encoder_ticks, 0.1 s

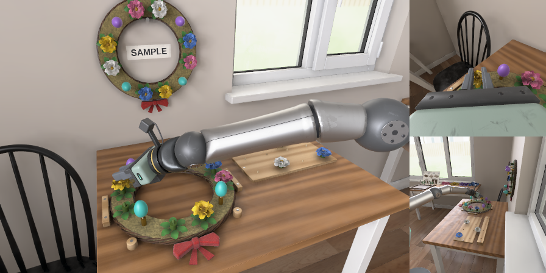R joints -17 72 8 36 -56 16 -128, 918 278 87, 87 14 -47, 17 -99 1, 17. Torso joints 409. Base. Camera 483 645 454, 42 -79 -45, -88 -47 0
1851,2863,2144,2461,1407,2231,595,17,409,0,0,2048

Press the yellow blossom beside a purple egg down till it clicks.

1851,2863,2144,2461,1406,2231,595,0,409,0,0,2048
